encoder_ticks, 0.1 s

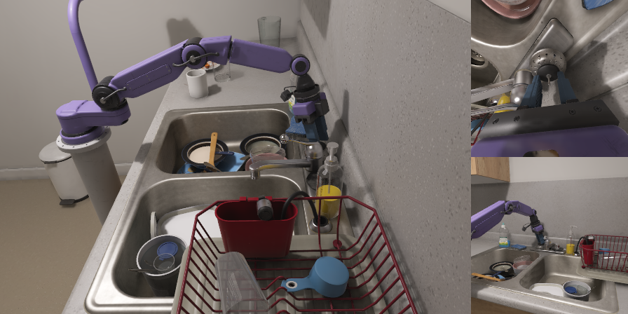R joints 4 0 64 41 -12 61 39, 724 -93 212, 24 -20 -95, 63 78 0, 33. Camera 572 -930 756, -8 81 -57, 100 4 -9
2096,2049,2775,2512,1915,2740,2494,33

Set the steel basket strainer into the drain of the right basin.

2096,2049,2775,2512,1915,2740,2494,0
